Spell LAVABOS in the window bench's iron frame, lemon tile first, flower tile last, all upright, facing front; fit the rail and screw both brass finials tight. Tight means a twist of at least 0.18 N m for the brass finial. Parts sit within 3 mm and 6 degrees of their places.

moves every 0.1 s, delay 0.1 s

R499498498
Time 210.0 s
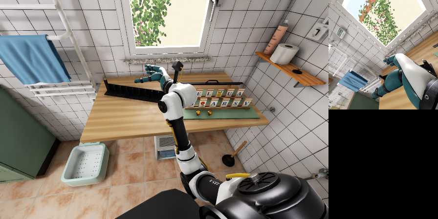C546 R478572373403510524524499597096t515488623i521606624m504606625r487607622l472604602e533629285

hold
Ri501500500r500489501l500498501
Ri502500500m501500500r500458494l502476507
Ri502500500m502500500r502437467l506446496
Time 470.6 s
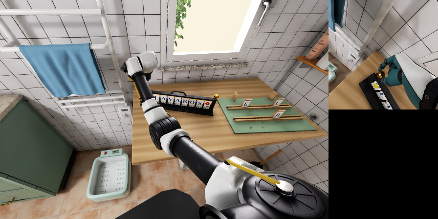C546 R471611404500600500466500594005t503533625i526560625m507545569r490542561l478541556e504594313

Rt512508497i494493496
Rt512509497i494492497
Rt511510497i495491497
Rt510511497i496490497
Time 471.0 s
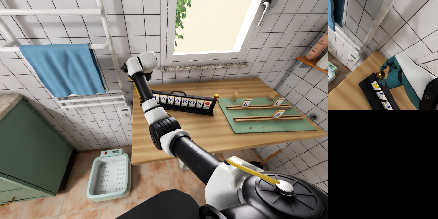C546 R471611404500600500466500594010t511529625i519564625m507545569r490542561l478541556e504594313

Rt504500500i496501500
Rt502498500i498503500
Rt501496500i499505500
Rt499497500i502504500
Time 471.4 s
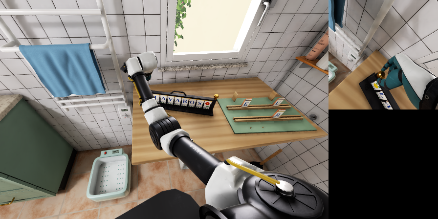C546 R471611404500600500466500594015t515526625i515567625m507545569r490542561l478541556e504594313

Rt493499500i507501500
Rt487503500i512497500
Rt486507500i514493500
Rt491508499i509492499
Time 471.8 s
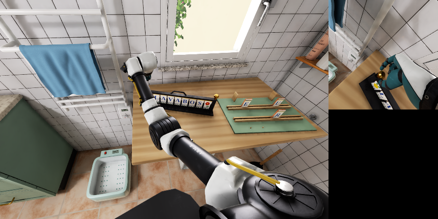C546 R471611404500600500466500594013t502527625i528566625m507545569r490542561l478541556e504594313

Rt499510499i501491499
Rt507511499i495490498
Rt509511499i493489497
Rt510507500i495493498
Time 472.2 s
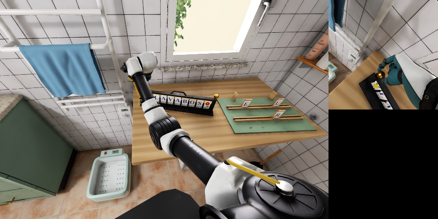C546 R471611404500600500466500594002t501535625i528558625m507545569r490542561l478541556e504594313

Rt510506499
Rt511506499i495493497
Rt511507498i494493497
Rt512508498i494493497
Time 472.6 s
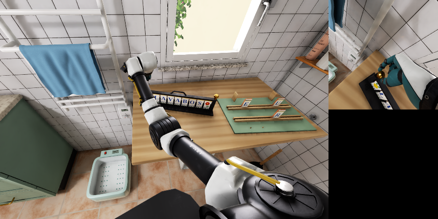C546 R471611404500600500466500594006t504532625i525561625m507545569r490542561l478541556e504594313

Rt512509497i494492496
Rt511510497i494491496
Rt510511497
Rt509512497i498490497
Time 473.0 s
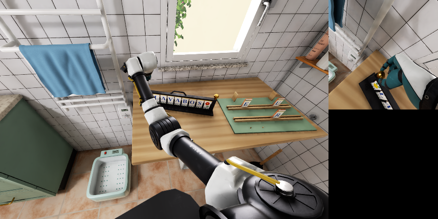C546 R471611404500600500466500594011t512529625i517564625m507545569r490542561l478541556e504594312

Rt503499499i498502500
Rt502496499i499505500
Ri500505500
Rt496498500i505503500
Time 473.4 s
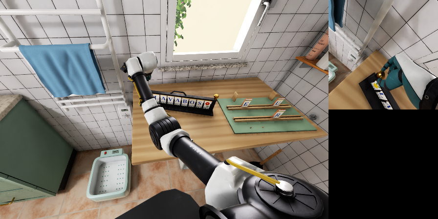C546 R471611404500600500466500594016t515525624i515568625m507545569r490542561l478541556e504594313

Rt489502500i510499500
Rt486506500i514494500
Rt488507500i512493500
Rt496508500i505492499
